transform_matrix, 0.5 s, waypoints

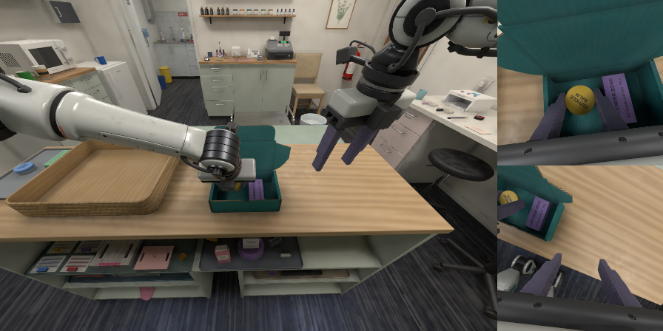R 455 -199 196, 13 4 -99, 28 -96 0, 71. L 513 51 53, 50 1 -87, 2 -100 0, 52. Base. Head 0 41. Camera 154 0 447, 75 0 -66, 0 -100 0
right matrix: 0.951 0.280 0.131 0.455 0.277 -0.960 0.040 -0.199 0.137 -0.002 -0.991 0.196; gripper: 0.071
left matrix: 0.867 0.019 0.499 0.513 0.016 -1.000 0.011 0.051 0.499 -0.002 -0.867 0.053; gripper: 0.052
base: 0.000 0.000 0.000
head: 0.001 0.720

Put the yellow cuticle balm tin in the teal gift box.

left matrix: 0.866 0.026 0.499 0.513 0.023 -1.000 0.013 0.052 0.499 0.000 -0.866 0.025; gripper: 0.067
head: 0.003 0.721
